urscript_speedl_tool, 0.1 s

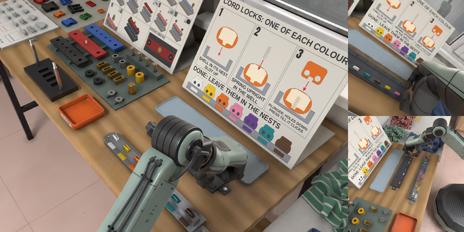R 89 676 488, 0 100 -1, 81 1 59, 0, tips 22 43 129, 24 70 131, 8 52 89, -13 49 80. Base. Camera 713, -1 70 72, 100 1 0

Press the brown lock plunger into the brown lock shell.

speedl(in_tool([0.207, -0.024, 0.005, -0.04, 0.06, 0.13]), a=5)
rq_move(255)
set_thumb([0.000, 0.000, 0.000])
set_index([0.000, 0.000, 0.000])
set_middle([0.000, 0.000, 0.000])
set_ring([0.000, 0.000, 0.000])
set_base([0.000, 0.000, 0.00])
